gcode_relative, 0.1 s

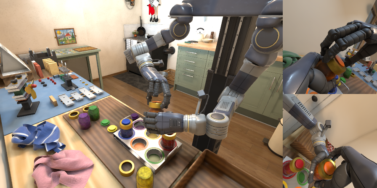R 435 26 234, 32 30 -90, -4 95 31, 66, tips 15 6 124, 24 87 126, 6 87 125, -10 40 66, -21 39 59. L 452 8 176, 6 -92 -38, -95 7 -31, 17, tips 15 -28 122, 22 -64 124, 4 -57 122, -13 -60 120, -28 -63 109. Base. Camera 756 375 524, -52 -72 -47, -81 59 0

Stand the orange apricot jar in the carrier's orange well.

T1 G91 G1 X0.1 Y0.7 Z0.3 A-3.6 B-3.0 C10.1 S65.5
T2 G91 G1 X0.0 Y0.0 Z0.0 A0.0 B0.0 C0.0 S1.7
